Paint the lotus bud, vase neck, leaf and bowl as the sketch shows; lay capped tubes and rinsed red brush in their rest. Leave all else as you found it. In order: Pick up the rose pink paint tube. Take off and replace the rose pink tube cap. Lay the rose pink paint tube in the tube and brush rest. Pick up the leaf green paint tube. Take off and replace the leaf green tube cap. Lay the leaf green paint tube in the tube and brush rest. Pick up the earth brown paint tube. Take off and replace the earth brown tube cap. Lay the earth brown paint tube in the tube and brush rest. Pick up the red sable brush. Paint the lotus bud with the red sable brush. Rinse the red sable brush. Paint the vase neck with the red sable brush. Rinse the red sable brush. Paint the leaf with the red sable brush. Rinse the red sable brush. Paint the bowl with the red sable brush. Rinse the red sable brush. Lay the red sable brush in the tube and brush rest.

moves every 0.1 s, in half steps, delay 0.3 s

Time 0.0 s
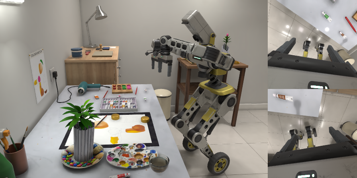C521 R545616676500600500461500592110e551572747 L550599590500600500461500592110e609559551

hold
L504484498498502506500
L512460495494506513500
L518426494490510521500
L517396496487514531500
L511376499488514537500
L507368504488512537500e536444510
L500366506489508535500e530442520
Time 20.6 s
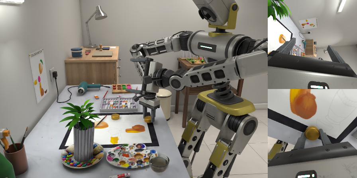C521 R522643508500600500432500573047e506561573 L496562454420510560515408535110e595530382

R500502500500500500521
R500500500
hold
hold
hold
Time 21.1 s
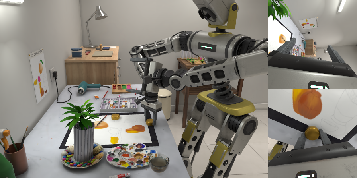C521 R523645507500600500432500573067e506562572 L496562454420509560515408535110e595530382

hold
R500474500 L500500500469504524460
R499450502500500500463 L500500500439508545460e491478508
R498446506500504500500 L500500500429508553460
R494454513500510500500 L500500500433508551460
R481464539500528500500 L500500500457504532460e495482506
R468474570498548499500 L500498500485500511463
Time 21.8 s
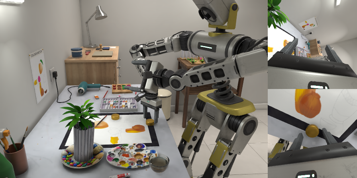C521 R523638508500600500432500573050e506558574 L496562454420510560536427559070e593527383

R456482596498566499500 L500500503497500500500
R448486608497578500500
R446488614497582500500
R445492616497582500500
R443496614498582499500
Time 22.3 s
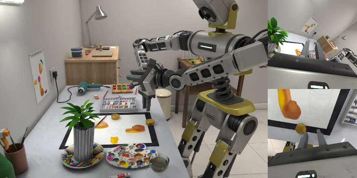C521 R514630525500600499469501595031e516551597 L496562454420510559549453573022e593524384

R445496616497580497500
R445496616496580499500
R443498614497582497500
R444500613495582496500
R444502613495582496500
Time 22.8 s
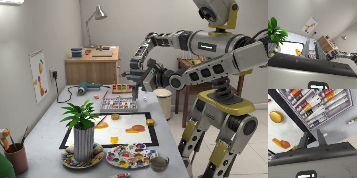C521 R499628557499600496546504589031e537544616 L496562454420510559549453573022e593524384

R443504614495582496500
R442504613495580496500
R446506608497576495500
R449508598497570495500
R461510574498554496500
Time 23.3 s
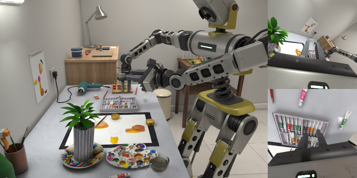C521 R483629589498600492596504529031e543542620 L496562454420510559549453573022e593524384

R476512548498534499500
R489508522498516499500
hold
R500500500
hold
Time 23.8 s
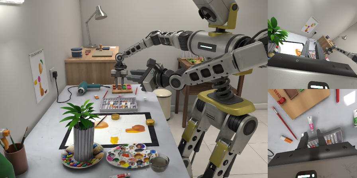C521 R473631609498599490598500478031e538544617 L496562454420510559549453573022e593524384

R500504500502500501497
R500526494502500501496
R499548489
R499556489500500500497
R500554494
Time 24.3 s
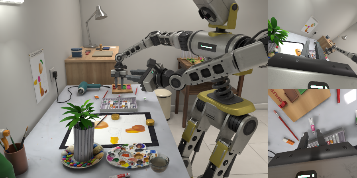C521 R473633609497599490597501477027e538544617 L497562454420510559549453573022e593524384

R500542497
R501530498
R500516500
hold
hold
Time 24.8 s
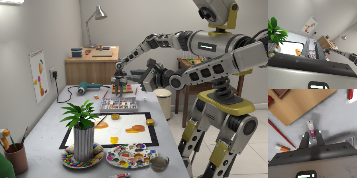C521 R473646607497599490597500477024e532549613 L496562454420510559549453573022e593524384

R500498500500500500497
hold
R500500500500500500497
hold
R500500500500500500497
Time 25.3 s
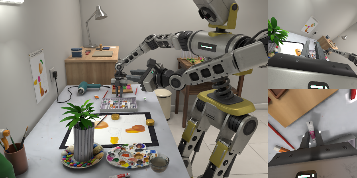C521 R472647608497599490597500477021e532549613 L496562454420510559549453573022e593524384

hold
hold
R500500500500500500497
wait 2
R500474500
R500448497502496501500
R502430488509484505500
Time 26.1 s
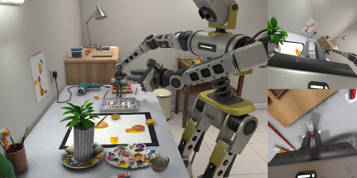C521 R472647608497599490597500477015e532549613 L496562454420510559549453573022e593524384

R505422473517470511500
R506416450527456515500
R506414427531448516500
R505418410531448513500
R504426402528452508500
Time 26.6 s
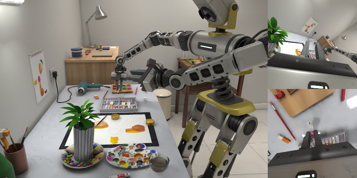C521 R473630603492600499600508494015e541542619 L496562454420510559549453573022e593524384

R502432398523458501500
R505436395518464497500
R506438390514470496500
R505442389511472496500e429506448
R504446386508474494500e425498437
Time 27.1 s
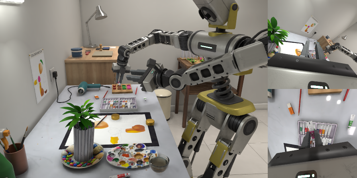C521 R474609577480596518591511541015e535543615 L496562454420510559549453573022e593524384

R504448386505478491500
R506450385501482490500
R507452383499482489500
R505454382498482490500
R507456380496484489500e452472405 Le500500500
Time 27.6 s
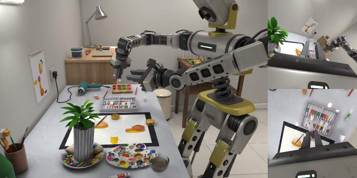C521 R476593546480596521578502563015e515543597 L496562454420510559549453573022e593524384

R508456379492488488500e460454401
R508456379492488488500e472448406
R508458379489488488500
R509460377488490487500
R512462377486492486500
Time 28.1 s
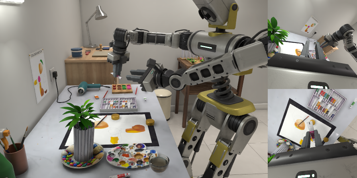C521 R478580512488598515568497573015e503534570 L496562454420510559549453573022e593524384

R515464377485494487500
R521466379485494487500
R524468387486494488500
R526476413488498493500
R525486445491500495500
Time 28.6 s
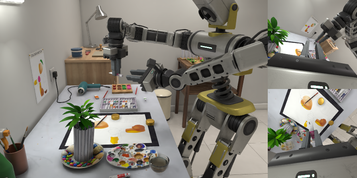C521 R482569478501600502561498579015e502529541 L496562454420510559549453573022e593524384

R513494475
hold
hold
hold
R507498495500500500495
